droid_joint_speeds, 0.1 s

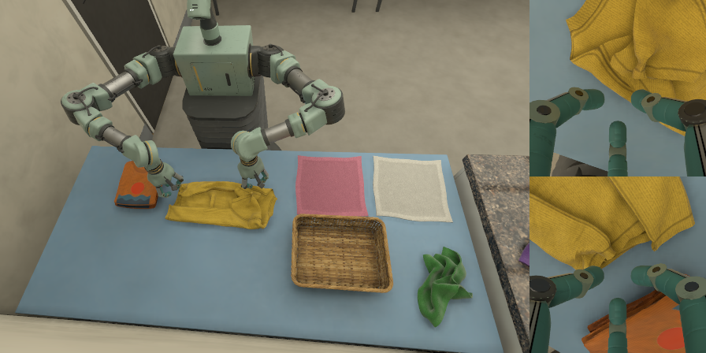R joints 104 33 -109 103 -108 92 -71, 494 -158 879, 0 -1 -100, 35 -94 0, 31, tips 0 -23 146, 20 11 147, -20 12 146. L joints 106 37 -109 113 -109 92 15, 453 167 885, 0 0 -100, 86 -50 0, 30, tips 0 23 147, 20 -11 147, -20 -12 147. Torso joints 282. Base. Camera 968 315 1835, -49 -10 -87, -8 99 -7

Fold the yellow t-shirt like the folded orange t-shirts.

[-0.02, -0.06, 0.00, -0.24, 0.03, 0.02, -0.07, 0.76, 0.000, 0.000, 0.000, 0.000, 0.000, 0.000, 0.000, 0.000, 0.000, -0.03, -0.20, 0.01, -0.10, 0.02, -0.04, -0.27, 0.78, 0.000, 0.000, 0.000, 0.000, 0.000, 0.000, 0.000, 0.000, 0.000, 0.000, 0.000, 0.000, 0.00]
